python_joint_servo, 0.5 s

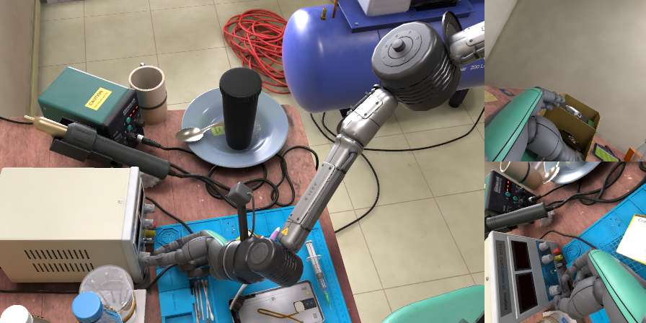R joints 26 44 -46 61 1 -66 -133, 488 -574 62, 73 -63 -28, -61 -39 -69, 13, tips 15 27 125, 15 66 125, 6 43 74, -10 40 66, -22 39 59. L joints 6 26 -37 92 35 15 54, 502 22 209, 42 -89 -19, -86 -32 -41, 96, tips 15 12 123, 21 -106 124, 4 -106 125, -13 -107 122, -28 -104 102. Torso joints 373. Camera 700 -223 855, -45 -39 -80, -68 73 3
right.servo_j([0.459, 0.775, -0.806, 1.061, 0.013, -1.157, -2.328])
right.gripper.move(0.013)
right.move_thumb(0.015, 0.027, 0.125)
right.move_index(0.015, 0.066, 0.125)
right.move_middle(0.006, 0.043, 0.074)
right.move_ring(-0.010, 0.040, 0.066)
right.move_little(-0.022, 0.039, 0.059)
left.servo_j([0.111, 0.460, -0.644, 1.602, 0.608, 0.267, 0.934])
left.gripper.move(0.096)
left.move_thumb(0.015, 0.012, 0.123)
left.move_index(0.021, -0.106, 0.124)
left.move_middle(0.004, -0.106, 0.125)
left.move_ring(-0.013, -0.107, 0.122)
left.move_little(-0.028, -0.104, 0.102)
torso.move(0.373)

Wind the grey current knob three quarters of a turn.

right.servo_j([0.487, 0.760, -0.806, 1.007, 0.018, -1.128, -2.350])
right.gripper.move(0.001)
right.move_thumb(0.015, 0.036, 0.125)
right.move_index(0.016, 0.059, 0.126)
right.move_middle(0.006, 0.044, 0.074)
right.move_ring(-0.010, 0.040, 0.065)
right.move_little(-0.021, 0.040, 0.059)
